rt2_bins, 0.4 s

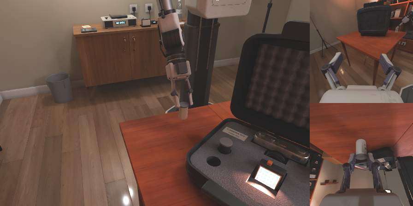R 585 -452 97, 55 -3 -83, 6 100 1, 32. L 473 338 185, 71 -70 -7, -71 -70 -12, 96. Camera 1151 -743 480, -81 27 -52, 32 95 -1

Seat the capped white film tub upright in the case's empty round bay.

0 178 123 168 128 127 124 254 128 128 128 128 128 128 0
